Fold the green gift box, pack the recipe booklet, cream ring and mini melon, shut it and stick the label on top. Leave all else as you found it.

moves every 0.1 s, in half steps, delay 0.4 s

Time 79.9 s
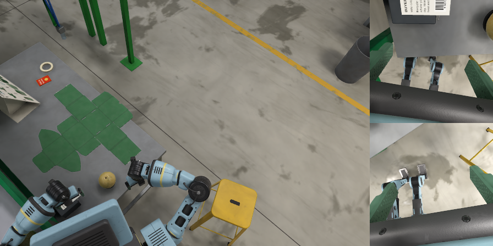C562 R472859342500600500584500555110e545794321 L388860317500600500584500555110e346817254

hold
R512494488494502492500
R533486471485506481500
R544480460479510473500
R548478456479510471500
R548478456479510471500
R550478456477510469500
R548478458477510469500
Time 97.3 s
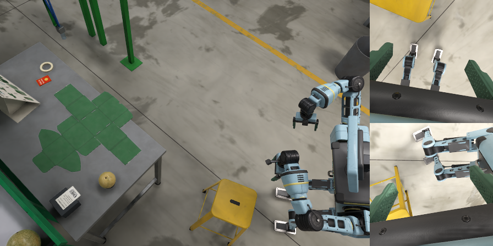C562 R723854434536591481587460471110e771791479 L663860366500600500520500598110e678817292

B500481509
B500484508
B500486507
B501488506
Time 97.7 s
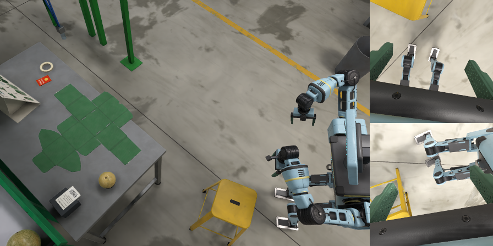C562 R721854442537591483588460475110e767791489 L664860372500600500516500599110e682817299

B501491505
B500493503
B500496502
hold
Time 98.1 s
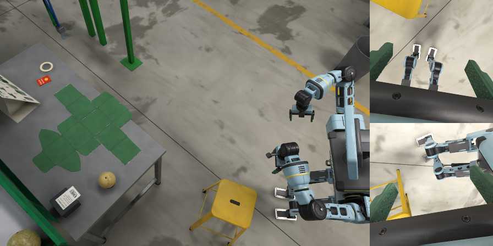C562 R720854447537591484589460476110e765791496 L665860376500600500513500599110e685817303

B501498501
B502495503
B505492506
B507488509
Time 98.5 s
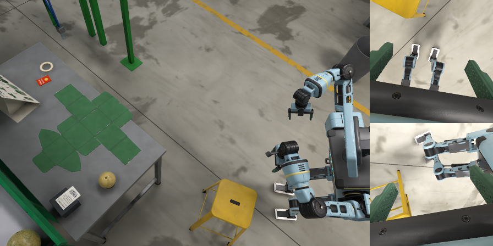C562 R720854450537591484589460478110e764791499 L665860378500600500512500599110e686817305

B509484511
B511481513
B513479515
B514476517
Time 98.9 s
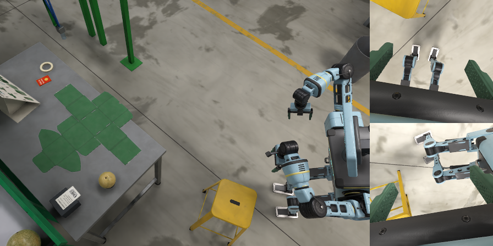C562 R718854451537591484589460478110e762791500 L664860379500600500511500599110e686817306

B516473519
B517471521
B519468523
B520467524
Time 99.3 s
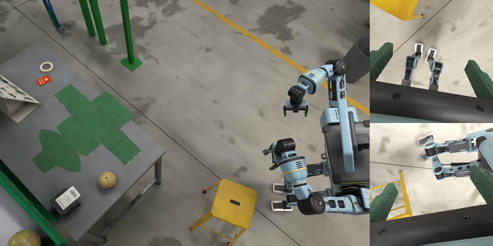C562 R711854457538591486590460482110e753791507 L660860382500600500507500600110e685817310

B521465525
B522464526
B523462527
B523462527
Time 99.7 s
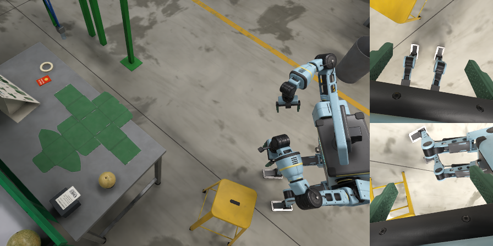C562 R700854465539591488591460488110e739791518 L654860387500600500501500600110e682817317

B523462528
B523462528
B523462528
B523462527
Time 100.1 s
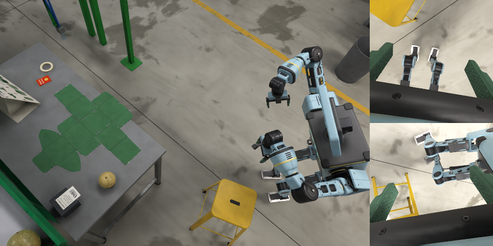C562 R685854474539591491592460495110e720791530 L645860393500600500493500600110e679817325

B522463527
B522464526
B521466524
B519468523
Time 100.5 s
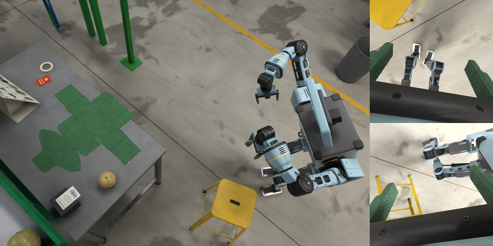C562 R669854482540591495592460502110e698791541 L635860398500600500485500599110e675817334

B518470522
B516472520
B515474518
B513477516
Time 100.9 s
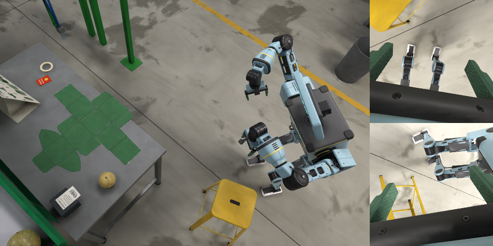C562 R652854489540591498591460510110e677791549 L626860403500600500477500597110e670817341

B512481514
B510484512
B507487509
B505490507
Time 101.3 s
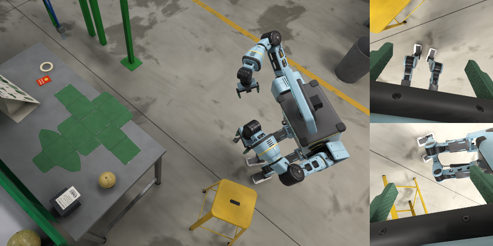C562 R639854493541591500590460515110e661791555 L618860405500600500471500596110e667817347

B503494504
hold
B501499501
B502498501
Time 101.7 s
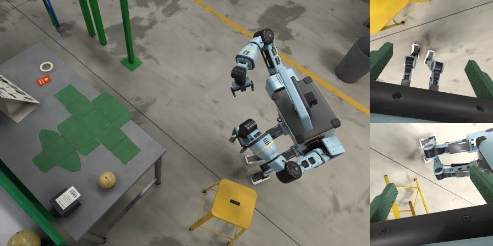C562 R631854495541591502590460518110e651791558 L613860407500600500468500595110e664817350

B503496501
B505494501
B506492502
B507491503
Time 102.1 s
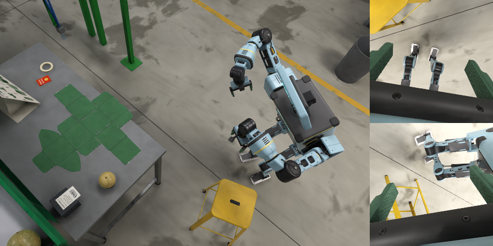C562 R630854496540591502590460519110e648791559 L613860407500600500467500594110e664817351

B508490504
B510488504
B511486504
B512485505
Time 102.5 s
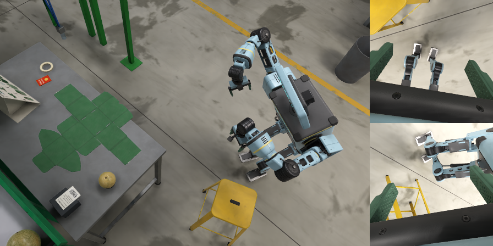C562 R627854497540591502590460520110e645791560 L610860408500600500467500594110e661817352

B513483506
B514482506
B516480506
B517479507
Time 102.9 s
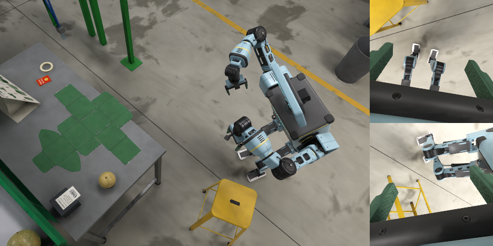C562 R621854499540591503589460521110e639791562 L605860410500600500466500594110e657817355

B518478507
B519476507
B520475508
B521473509
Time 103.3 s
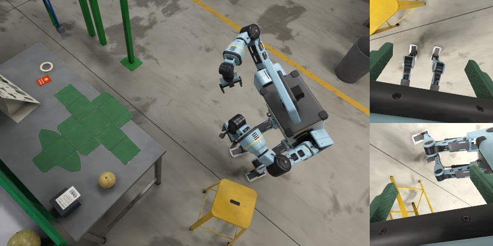C562 R614854502540591503589460522110e629791566 L599860413500600500464500593110e651817359

B522472509
B523471509
B524470510
B525469510
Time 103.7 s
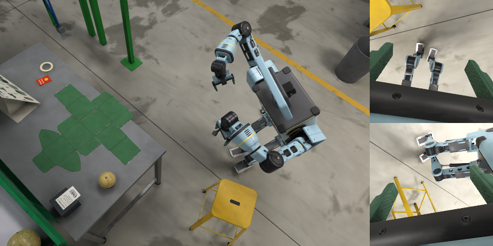C562 R600854506540591504588460524110e615791570 L588860417500600500462500592110e642817364

B526468510
B527467511
B527466511
B528465511
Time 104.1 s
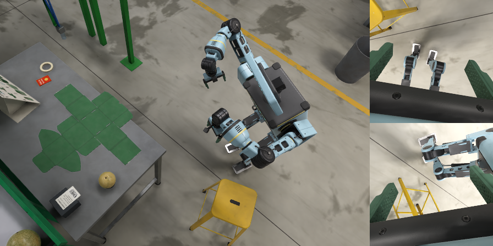C562 R587854511540591505588460526110e598791576 L577860421500600500460500591110e631817370

B529464511
B530463512
B530462512
B530462512
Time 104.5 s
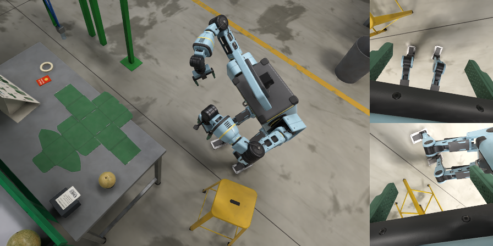C562 R568854516540591507587460529110e579791581 L561860426500600500456500590110e618817376

B531462513
B531461513
B532460513
B532460512
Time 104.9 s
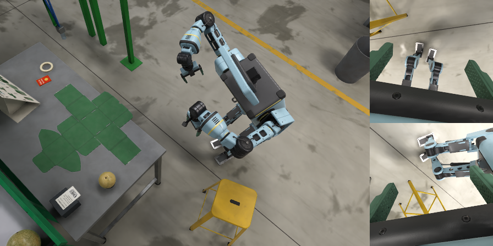C562 R551854520540591508586460532110e557791586 L547860430500600500454500589110e603817383

B532460513
B533460513
B533459513
B533459513
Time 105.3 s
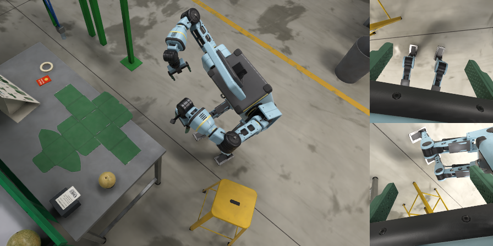C562 R527854525539591510584460536110e533791591 L527860435500600500450500586110e588817390

B533459513
B533459513
B533459513
B533460513
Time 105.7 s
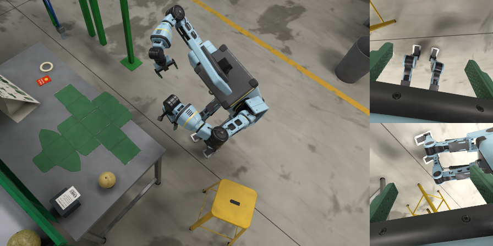C562 R505854529539591511583460539110e509791595 L509860439500600500447500584110e571817396

B532460513
B532460513
B532460513
B532460513
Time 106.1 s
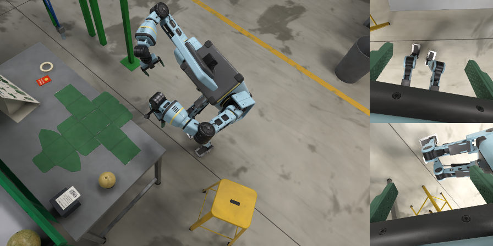C562 R483854532538591513581460542110e484791598 L490860442500600500443500582110e554817401

B532460513
B531461512
B531462512
B530463512
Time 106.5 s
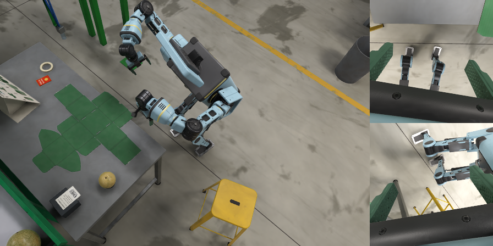C562 R464854534538591514580460545110e460791600 L474860444500600500440500580110e537817406

B529463512
B528464512
B528465511
B528466511
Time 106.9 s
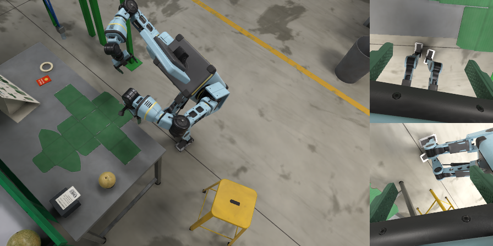C562 R440854535537591516578460548110e436791601 L454860446500600500437500578110e521817410

B527467511
B526468510
B525469510
B524470510
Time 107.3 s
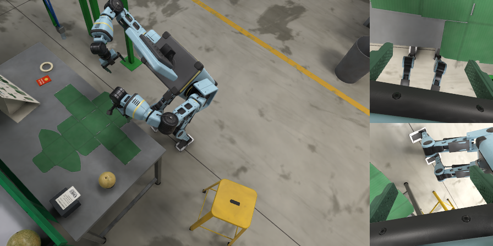C562 R420854535537591517576460551110e414791601 L437860447500600500434500575110e505817413

B523471509
B522472509
B521473509
B520474508
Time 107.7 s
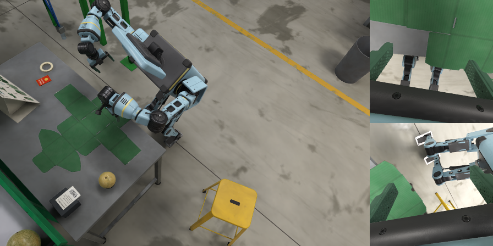C562 R404854535536591518575460553110e394791600 L424860447500600500432500574110e491817416

B519476507
B518478507
B517479507
B516480507
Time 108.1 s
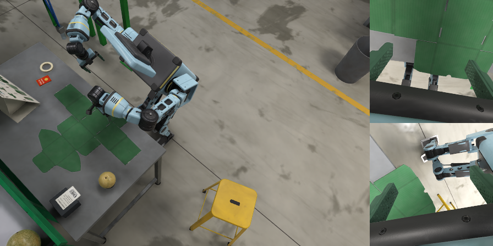C562 R387854534536591519573460556110e377791599 L409860447500600500430500571110e479817417

B515481506
B514483505
B512485505
B511487504
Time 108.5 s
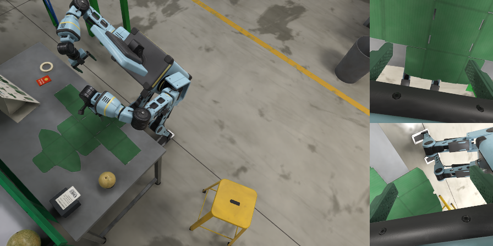C562 R375854533535591520572460557110e363791598 L399860446500600500428500570110e469817419

B509488504
B508489503
B507491503
B506493502
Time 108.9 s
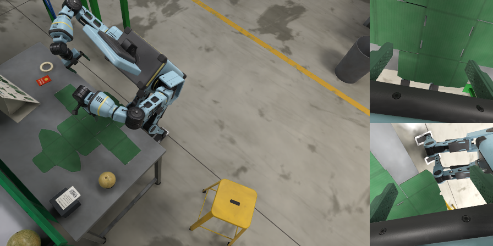C562 R365854532535591521571460558110e353791597 L391860446500600500427500569110e462817419

B505494502
B503496502
B502497501
hold
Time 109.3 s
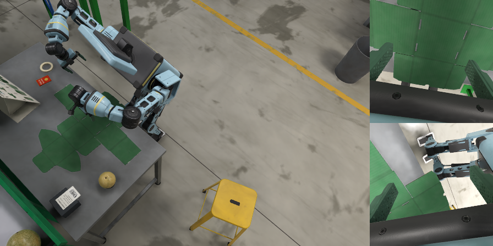C562 R359854532535591521570460559110e346791596 L386860446500600500427500568110e457817420

hold
hold
R500498500 L500498500
R500490500e508482498 L500488500e498504498
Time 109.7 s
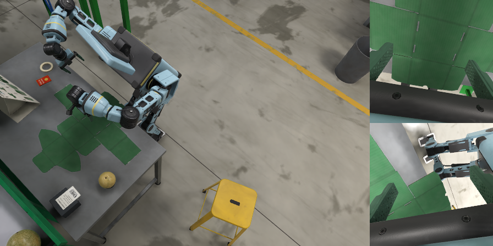C562 R357854531535591521570460559110e343791596 L384860445500600500426500568110e455817420

R500476500e516460497 L500474500e496500498
R502462500e520444497 L502462500e496488502
R502450502498500502500e522440499 L502450500498500500500e496476504
R500444502e522440501 L500444502e498468508
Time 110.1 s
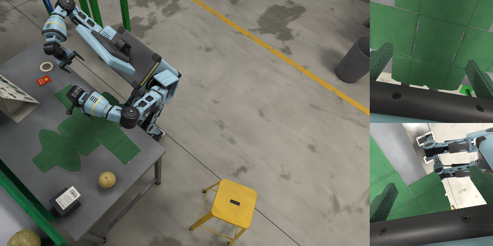C562 R357854531535591521570460559110e343791596 L384859445500600500426500568110e455817420

R500450500e516446499 L500450502e500466508
R500460500e510450496 L500460500500500500500e502468506
R500460500e510450496 L500458500500500502500e504466506
R500460500e510450496 L500458500e504464508
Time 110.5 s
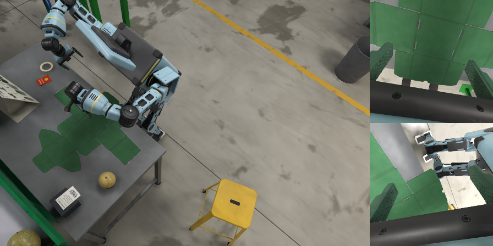C562 R357844532534592520570461560110e348780596 L384850445500600499426501568110e454814420

R500460500e510450496 L502460500e504462508
R500462500e510450498 L500462500e504462510
R500460500500500502500e510450498 L500460500e502462512
R500460502e510450498 L500462500e503462514
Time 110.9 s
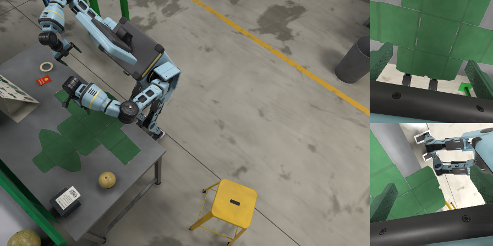C562 R357836532534592520570461560110e351769595 L384841445499600499426500568110e454807422

R500460500500500500500e512448494 L500460500e503460516
R500466500e510450490 L500466500e503464518
R498478498502500498500e505454486 L500482500502500498500e505472518
R496494498e501472486 L498500498
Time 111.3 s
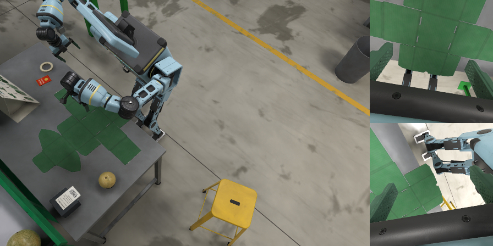C562 R357827532534592520570461560110e353758594 L384832446499600499426500568110e455799424

R496504498 L498508498502500498500
L500510498
hold
hold
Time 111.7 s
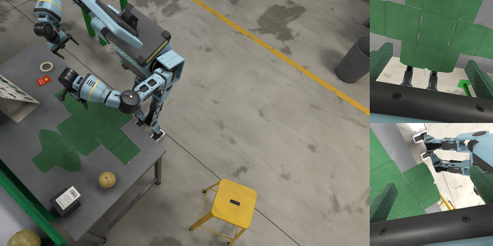C562 R357819532534592520570461560110e355747593 L384825446499600499426500568110e456791428

R502498500500500500500
L498498500
L498500504502498502500
L498504512508496502500
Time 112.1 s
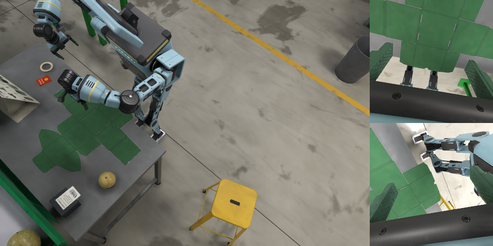C562 R357820531534592521570460559110e355746591 L384826445500600500426500568110e456791428

L495506520514494505500
L493508526520492505500
L491510534526488505500e504514494
L490510540532486505500e510514490
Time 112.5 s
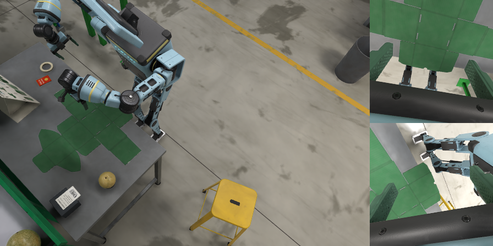C562 R357820531535591521570460559110e355746591 L383826446500600501426499567110e456791428

L488506546538482507500e512520488
L488502552544478506500e513528486
L486492556548474504500e514528489
L484488557554472502500e515534487
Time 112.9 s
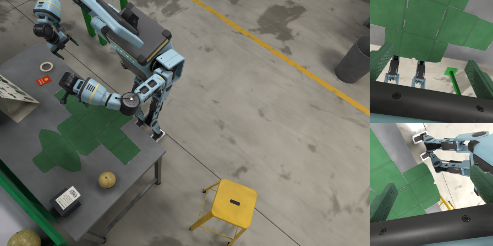C562 R357820531534591521570460559110e355746591 L382828452496598518421486560110e457794427

L482472555560468500500e519532487
L482468549566464495500e521540487
L480452541570462491500e523540487
L479446531577460485500e525544487
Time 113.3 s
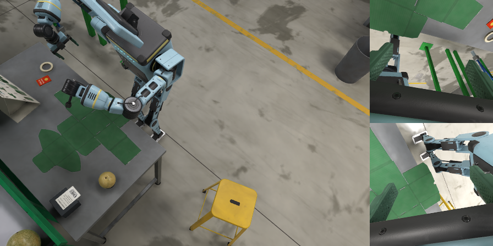C562 R357820531535591521570460559110e354746591 L380829462488589543414469541110e459800425

L475438515583460479500e527546487
L474428497585460475500e528544489
L473430475589460469500e530548491
L472430453593460464500e534548491
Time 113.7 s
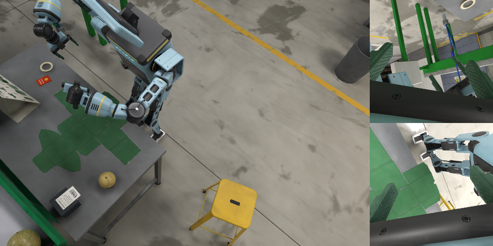C562 R357820531534591521570460559110e355746591 L375820474472556578407463493110e463807422

L471442431598462460500e536548493
L469456409602464456500e538550495
L472470391604468454500e538548497
L477496377606472452500e540548498
